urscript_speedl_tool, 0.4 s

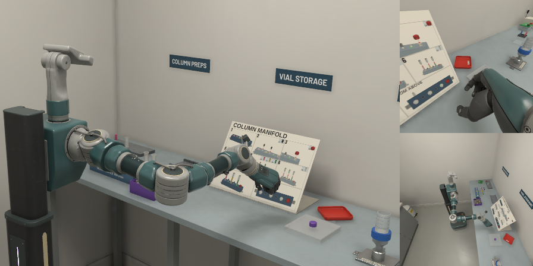R 265 671 1707, 10 83 55, 98 0 -18, 23, tips 15 20 125, 15 74 126, 6 43 74, -10 40 66, -22 39 60. Base. Camera 1633, 1 27 96, 100 -3 0

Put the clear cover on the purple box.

speedl(in_tool([0.000, 0.001, 0.000, 0.00, 0.00, 0.00]), a=5)
rq_move(192)
set_thumb([0.000, 0.000, 0.000])
set_index([0.000, 0.000, 0.000])
set_middle([0.000, 0.000, 0.000])
set_ring([0.000, 0.000, 0.000])
set_little([0.000, 0.000, 0.000])
set_base([-0.032, -0.194, 0.018])
